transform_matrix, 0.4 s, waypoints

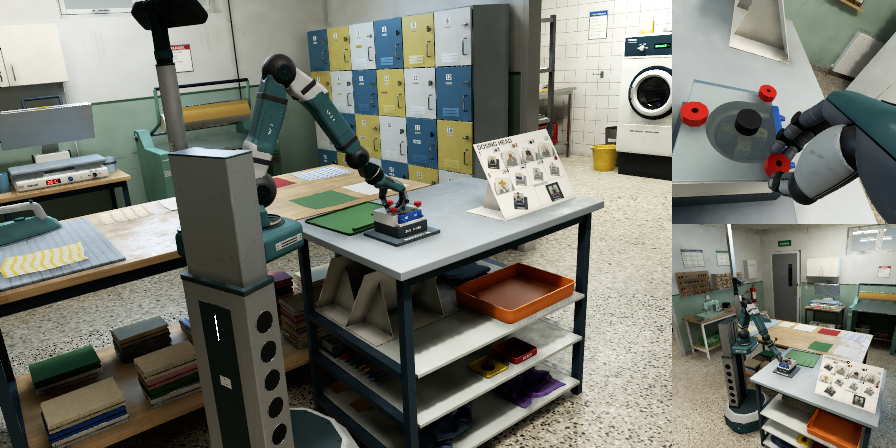R 478 -196 116, 21 18 -96, 66 -75 0, 16, tips 8 33 123, 23 62 124, 7 64 125. Base. Camera -1038 -1169 624, 74 60 -29, 61 -79 -8
matrix: 0.721 0.662 0.205 0.478 0.636 -0.749 0.183 -0.196 0.275 -0.001 -0.962 0.116; gripper: 0.016; thumb: 0.008 0.033 0.123; index: 0.023 0.062 0.124; middle: 0.007 0.064 0.125
base: 0.000 0.000 0.000

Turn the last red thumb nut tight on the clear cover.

matrix: 0.721 0.662 0.206 0.479 0.636 -0.750 0.183 -0.196 0.275 -0.001 -0.961 0.116; gripper: 0.020; thumb: 0.008 0.030 0.123; index: 0.023 0.066 0.125; middle: 0.007 0.068 0.125
base: 0.000 0.000 0.001
